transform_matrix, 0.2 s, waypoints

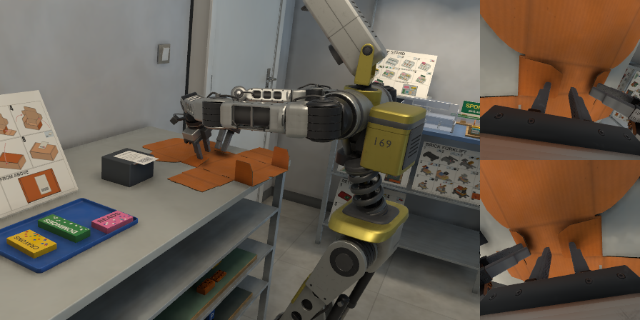R 579 -112 37, 0 42 -91, 0 -91 -42, 35. L 579 -6 37, 0 -42 -91, 0 -91 42, 36. Base. Camera -392 1252 540, 52 -80 -31, -82 -57 10
right matrix: 1.000 -0.001 0.000 0.579 -0.001 -0.908 0.420 -0.112 0.000 -0.420 -0.908 0.037; gripper: 0.035
left matrix: 1.000 0.002 0.002 0.579 0.003 -0.909 -0.418 -0.006 0.001 0.418 -0.909 0.037; gripper: 0.036
base: 0.000 0.000 0.000

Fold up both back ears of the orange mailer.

right matrix: 1.000 0.000 0.001 0.580 0.000 -0.907 0.421 -0.110 0.001 -0.421 -0.907 0.029
left matrix: 1.000 0.002 0.002 0.579 0.003 -0.908 -0.419 -0.008 0.001 0.419 -0.908 0.029
base: 0.000 0.000 -0.001
